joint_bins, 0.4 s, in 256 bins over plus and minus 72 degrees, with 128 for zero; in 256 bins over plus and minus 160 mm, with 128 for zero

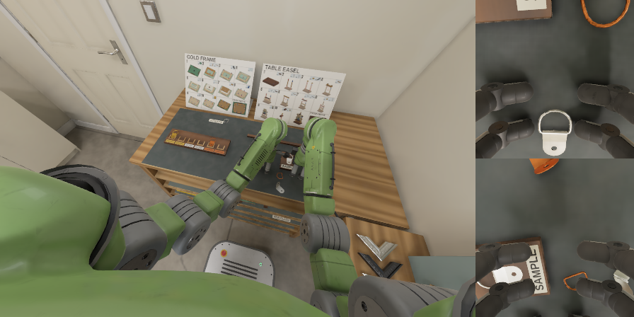R joints -6 -8 71 49 120 148 -47, 518 -151 881, 0 0 -100, -99 12 0, 36, tips 18 -26 130, 18 26 130, -18 26 130, -18 -26 130. L joints -24 27 10 77 119 150 138, 537 -9 832, 0 0 -100, -100 9 0, 35, tips 18 26 131, 18 -25 131, -18 -26 131, -18 26 131. Torso joints 673. Base. Camera 103 17 1508, 54 14 -83, 25 -97 0

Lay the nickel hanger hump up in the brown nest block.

128 128 128 128 128 128 128 73 128 128 128 128 128 128 128 128 128 128 128 128 128 128 127 128 129 127 129 43 128 125 128 128 133 128 128 133 128 128 124 128 128 128 128 128
